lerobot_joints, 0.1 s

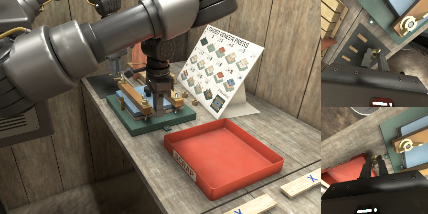R joints 111 16 -110 117 -68 12 23, 445 -110 78, 0 0 -100, 21 98 0, 19. L joints 116 41 -120 121 -69 10 105, 455 289 71, 0 0 -100, -89 -46 0, 19. Torso joints 677. Base. Camera 94 -754 488, 43 77 -47, 87 -49 0
{"right_j1.pos": 111.4, "right_j2.pos": 15.8, "right_j3.pos": -109.7, "right_j4.pos": 117.5, "right_j5.pos": -68.5, "right_j6.pos": 11.9, "right_j7.pos": 22.5, "right_grip.pos": 18, "left_j1.pos": 115.8, "left_j2.pos": 41.0, "left_j3.pos": -120.0, "left_j4.pos": 121.3, "left_j5.pos": -69.3, "left_j6.pos": 10.1, "left_j7.pos": 104.6, "left_grip.pos": 18, "t1.pos": 677.2, "forward.pos": 0.0, "left.pos": 0.0, "turn_left.pos": 0.0}

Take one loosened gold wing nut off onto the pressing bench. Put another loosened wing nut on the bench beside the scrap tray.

{"right_j1.pos": 107.3, "right_j2.pos": 16.1, "right_j3.pos": -109.6, "right_j4.pos": 118.8, "right_j5.pos": -69.4, "right_j6.pos": 7.4, "right_j7.pos": 56.3, "right_grip.pos": 0, "left_j1.pos": 112.4, "left_j2.pos": 41.1, "left_j3.pos": -122.8, "left_j4.pos": 121.7, "left_j5.pos": -66.7, "left_j6.pos": 5.1, "left_j7.pos": 99.3, "left_grip.pos": 0, "t1.pos": 677.5, "forward.pos": -0.1, "left.pos": 0.0, "turn_left.pos": 0.0}
